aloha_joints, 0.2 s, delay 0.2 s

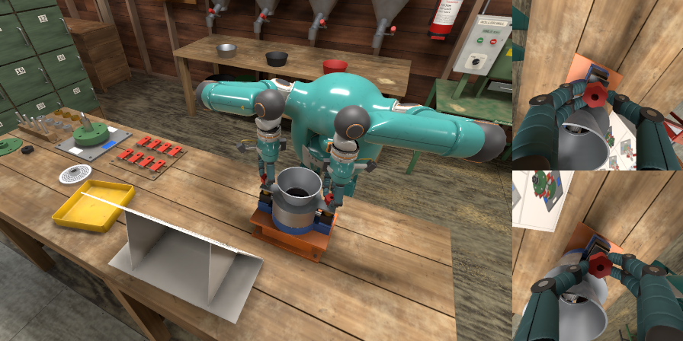R joints 127 55 -67 94 107 -105 -144, 497 -95 199, -1 -1 -100, -82 -57 1, 24, tips 0 -19 144, 12 23 146, -12 22 146. L joints 134 58 -77 95 -68 98 91, 497 94 199, 0 0 -100, 92 38 0, 24, tips 0 19 144, 12 -23 146, -12 -22 146. Torso joints 372. Base. Camera 1025 134 726, -68 -34 -66, -44 90 -1
[2.335, 1.007, -1.352, 1.650, -1.183, 1.709, 1.582, 0.19, 0.000, 0.019, 0.144, 0.012, -0.023, 0.146, -0.012, -0.022, 0.146, 2.211, 0.964, -1.163, 1.634, 1.876, -1.834, -2.521, 0.19, 0.000, -0.019, 0.144, 0.012, 0.023, 0.146, -0.012, 0.022, 0.146, 0.372, 0.000, 0.000, 0.000]

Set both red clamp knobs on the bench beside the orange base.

[2.361, 1.014, -1.332, 1.608, -1.162, 1.760, 1.502, 0.07, 0.000, -0.007, 0.131, 0.012, -0.001, 0.137, -0.012, -0.001, 0.138, 2.297, 0.991, -1.227, 1.596, 1.929, -1.835, -2.501, 0.08, 0.000, 0.008, 0.131, 0.012, 0.002, 0.139, -0.012, 0.000, 0.138, 0.372, 0.000, 0.000, 0.000]
